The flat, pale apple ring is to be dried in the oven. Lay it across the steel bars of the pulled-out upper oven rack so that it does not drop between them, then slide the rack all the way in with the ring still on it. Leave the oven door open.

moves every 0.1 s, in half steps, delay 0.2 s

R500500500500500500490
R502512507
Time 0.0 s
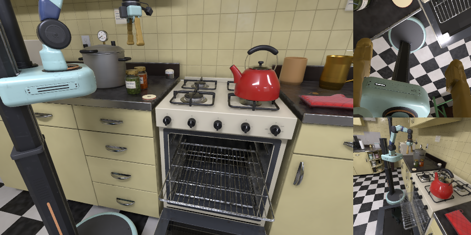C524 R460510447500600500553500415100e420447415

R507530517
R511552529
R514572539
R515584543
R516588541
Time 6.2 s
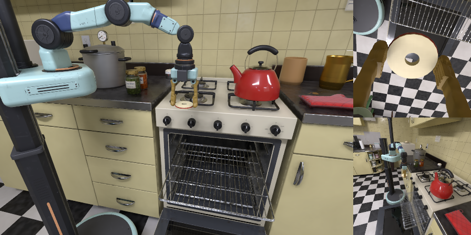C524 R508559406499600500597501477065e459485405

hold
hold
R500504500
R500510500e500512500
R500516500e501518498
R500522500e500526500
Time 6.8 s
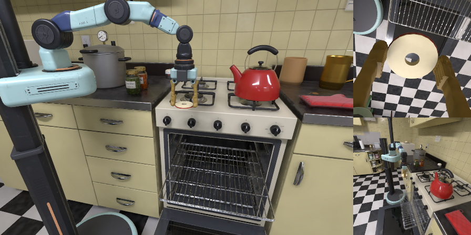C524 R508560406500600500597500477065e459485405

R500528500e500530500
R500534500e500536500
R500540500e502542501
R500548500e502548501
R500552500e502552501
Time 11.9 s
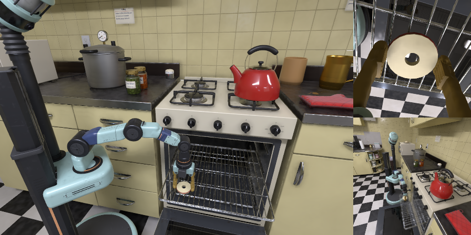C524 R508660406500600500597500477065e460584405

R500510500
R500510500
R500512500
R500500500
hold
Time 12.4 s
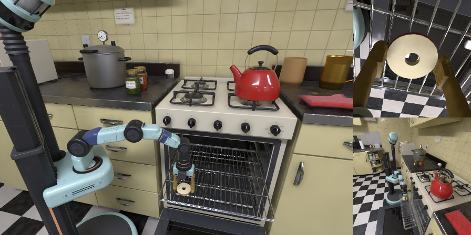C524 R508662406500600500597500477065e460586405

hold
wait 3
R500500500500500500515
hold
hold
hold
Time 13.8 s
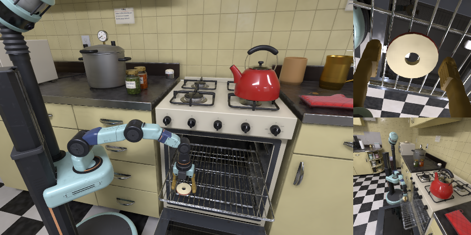C524 R507661406500600500597500477080e459583405

R469484416529500489500
R464494406532502488500
R467510411532502488500
R473540430530502485500
R484562459528502486500
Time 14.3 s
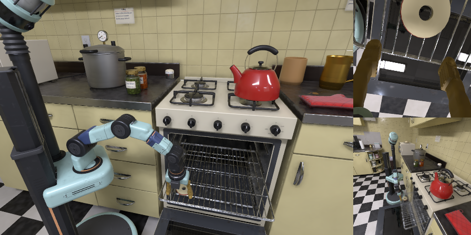C524 R501655387509597522597496476080e452574386

R497568497525500489500
R506554525520500492500
R508530539510500495500
R510510546503500497500
R513502555
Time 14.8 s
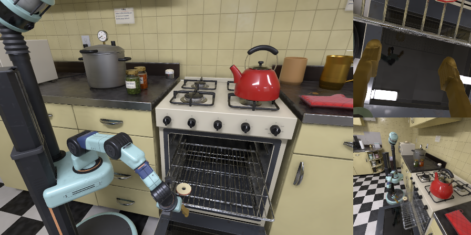C524 R499669384519588544596492473080e453585378

R515500566
R519500580
R520498589
R522498592
R520498591
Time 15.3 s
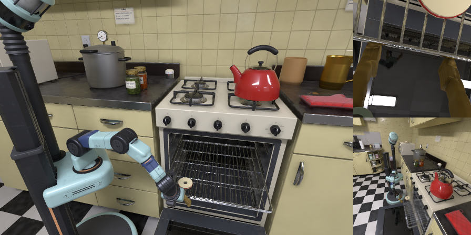C524 R503670401520588544596492473080e457583388

R520498589
R522498590
R522500592
R522500590
R521498587
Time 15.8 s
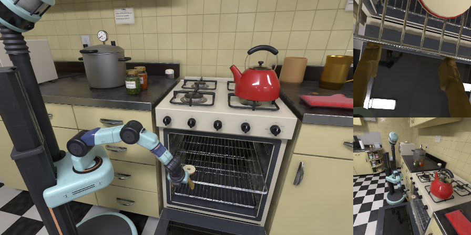C524 R508670425519588544596492473080e459584403

R520498579
R516498560
R510498539
hold
R503498505
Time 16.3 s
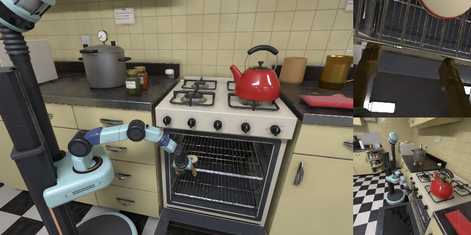C524 R513670445519588544596492473080e460589413

hold
hold
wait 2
R503500505
R503500510
R502500511
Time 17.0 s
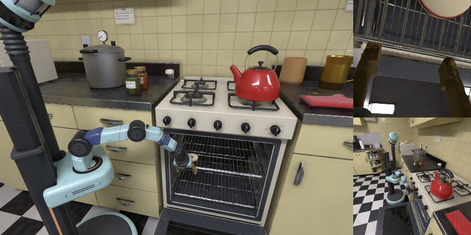C524 R513670446520587544596492473080e460590413

R502500511
R502500511
R503500510
R503500510
R502500511
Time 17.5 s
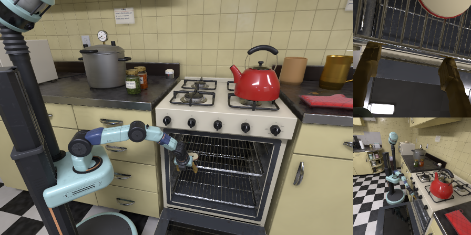C524 R514670449520588544596492473080e460591415

R502498511
R502498511
R500500500500500500500
hold
hold
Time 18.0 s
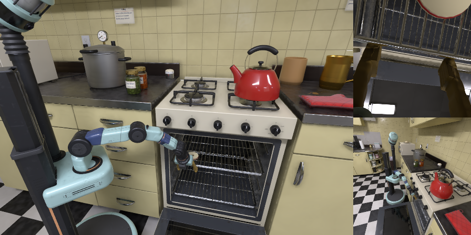C524 R514670450520588544596492472080e460592415

hold
hold
R499500502
R500498500500498500520
R496498486
R491498465501498498500
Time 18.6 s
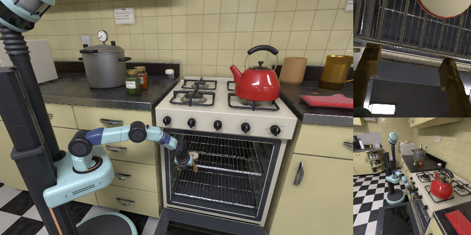C524 R514670450520588544596492472080e460592415

R485496438
R483494420
R479488413
R478482410
R479476413
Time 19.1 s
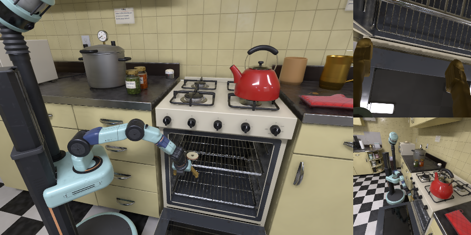C524 R511668434520587545596491473100e459584406

R480474417
R483480433
R488486454
R494492475
hold
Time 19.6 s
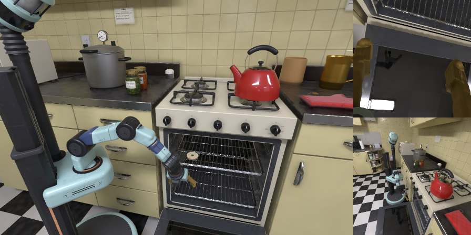C524 R506662415520587545596491473100e456577395

R499500497
hold
hold
hold
hold
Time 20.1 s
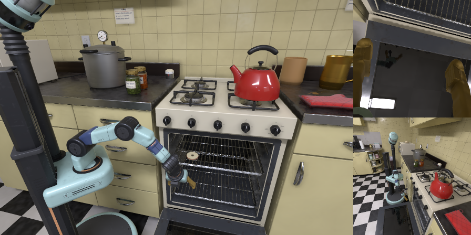C524 R506662414520587544596492473100e456577395

hold
hold
hold
hold
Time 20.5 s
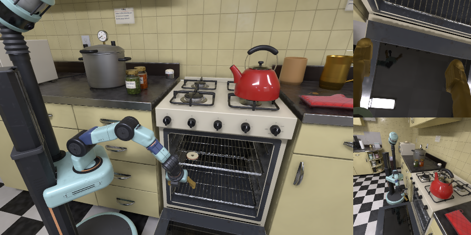C524 R506662414520587544596492473100e456577395

hold
hold
hold
hold
hold
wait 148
done
